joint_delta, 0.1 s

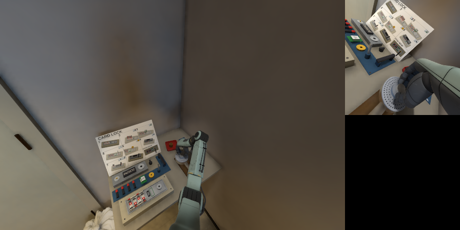R joints 24 36 74 34 -95 -61, 702 -140 969, -1 0 -100, 70 71 -1, 24, tips 20 35 149, 30 77 150, 9 78 150, -13 49 72. Torso joints 710. Base. Camera 119 -9 1711, 84 -8 -54, -10 -100 0

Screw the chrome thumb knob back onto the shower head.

R485443600428563684485t501513497i499495498m499494498r500501497
